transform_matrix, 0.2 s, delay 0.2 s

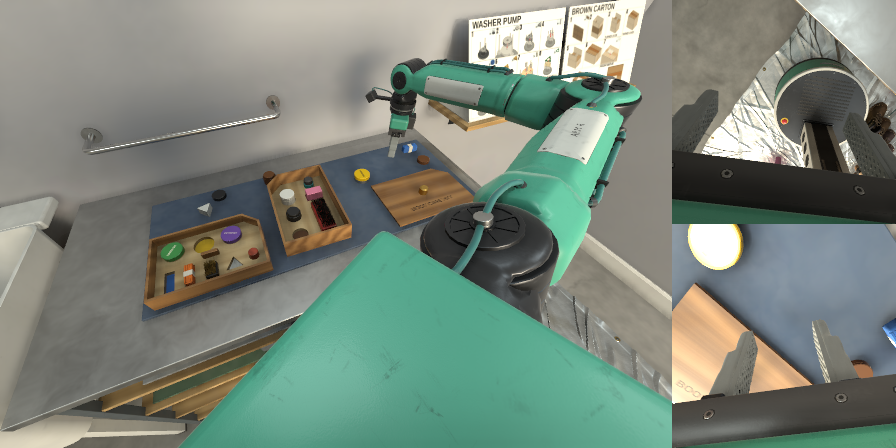R 407 -714 104, 4 2 -100, 47 -88 0, 49. L 447 306 345, 0 0 -100, 0 -100 0, 110. Base. Head -50 50. Camera 90 -70 566, 42 -48 -77, -76 -64 -1
right matrix: 0.882 0.469 0.038 0.407 0.469 -0.883 0.023 -0.714 0.044 -0.003 -0.999 0.104; gripper: 0.049
left matrix: 1.000 0.001 0.003 0.447 0.001 -1.000 0.002 0.306 0.003 -0.002 -1.000 0.345; gripper: 0.110
base: 0.000 0.000 0.000
head: -0.870 0.875

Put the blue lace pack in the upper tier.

right matrix: 0.714 0.700 0.016 0.412 0.700 -0.714 0.003 -0.807 0.014 0.009 -1.000 0.105
left matrix: 1.000 0.001 0.002 0.447 0.001 -1.000 0.001 0.306 0.002 -0.001 -1.000 0.345
